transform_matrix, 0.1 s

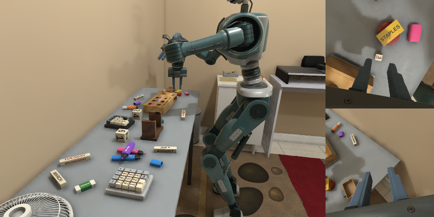R 535 -265 209, 43 63 -64, 82 -57 0, 29. L 373 4 73, 2 -13 -99, -98 -19 1, 29. Base. Camera 163 1322 426, 21 -91 -35, -98 -22 0
right matrix: 0.366 0.824 0.433 0.535 0.528 -0.567 0.632 -0.265 0.766 -0.003 -0.643 0.209; gripper: 0.029
left matrix: 0.191 -0.982 0.016 0.373 -0.973 -0.191 -0.132 0.004 0.133 0.009 -0.991 0.073; gripper: 0.029
base: 0.000 0.000 0.000

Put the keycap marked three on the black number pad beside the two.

right matrix: 0.366 0.824 0.432 0.536 0.528 -0.567 0.633 -0.265 0.766 -0.004 -0.642 0.208
left matrix: 0.208 -0.978 0.019 0.374 -0.968 -0.208 -0.137 -0.005 0.138 0.010 -0.990 0.047
